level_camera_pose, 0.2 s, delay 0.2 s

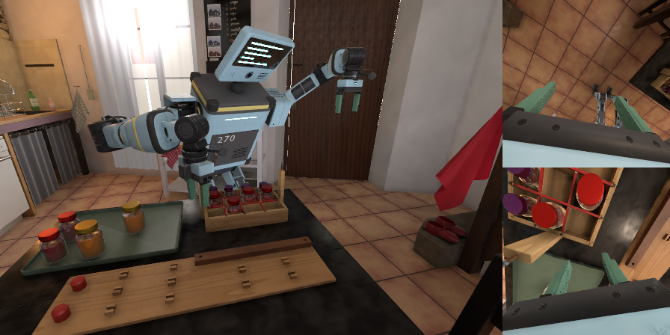R -157 308 596, -1 100 1, 71 1 -71, 56. L 419 93 1021, 0 100 0, -84 0 -55, 110. Base. Camera 1172, 0 33 94, 100 1 0
R461577399499600501571501429056 L605523505500600500416500445110 B500500500

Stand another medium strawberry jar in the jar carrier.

R433577396499600502553502415056
